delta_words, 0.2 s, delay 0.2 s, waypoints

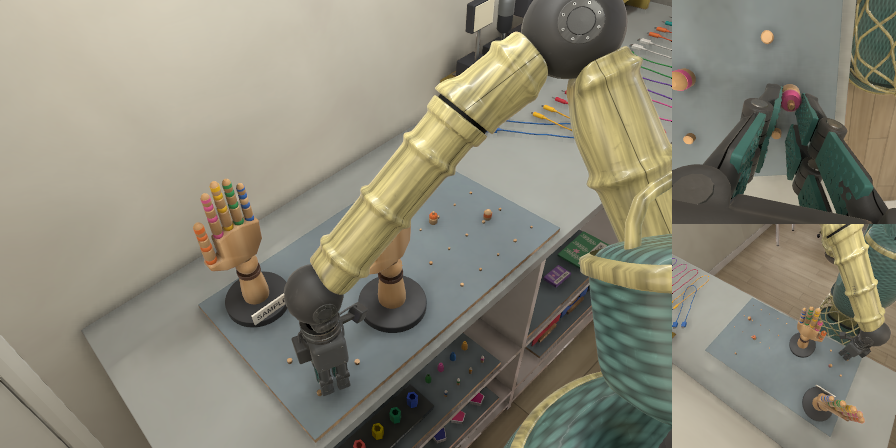R -96 844 498, 1 100 0, 34 0 -94, 16. Camera 892, -7 69 72, 99 11 0

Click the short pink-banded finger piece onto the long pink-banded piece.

R right 10 up 70 away 10 tipaway 0 close 16
